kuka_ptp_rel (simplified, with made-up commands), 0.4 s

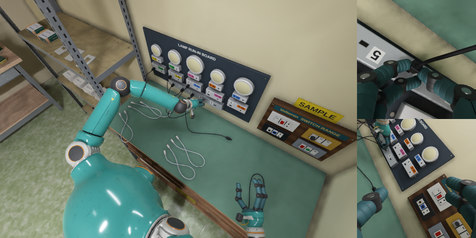R joints 50 130 -87 131 68 66 44, 381 -367 259, 80 60 7, 27 -46 85, 79, tips 0 -48 146, 12 47 147, -12 48 147. L joints 126 41 -117 90 53 -49 43, 697 76 149, 76 1 -65, -34 85 -40, 0, tips 0 10 144, 12 -14 147, -12 0 142. Torso joints 434. Base. Camera 104 -300 1024, 40 38 -83, 61 -79 -7

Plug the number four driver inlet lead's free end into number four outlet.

R: GRIP(79.5)
L: PTP_REL {A1 -0.39, A2 -0.20, A3 0.24, A4 -1.08, A5 0.42, A6 0.66, A7 -0.57}
L: GRIP(0.0)
